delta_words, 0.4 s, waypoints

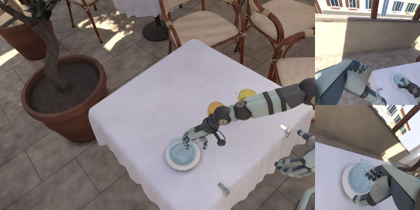R -4 967 568, -6 99 -12, -99 -4 15, 56, tips 13 5 104, 17 74 105, 4 73 105, -10 78 102. L 225 622 336, -40 67 63, 66 -27 70, 81, tips 13 10 103, 18 -89 104, 3 -89 105, -11 -90 102. Camera 1060, -13 76 64, 99 16 0

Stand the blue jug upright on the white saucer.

R right 46 up 75 away 2 tipright 1 open 8t500496500i500504500m500505500r500502500 L right 0 tipaway 0
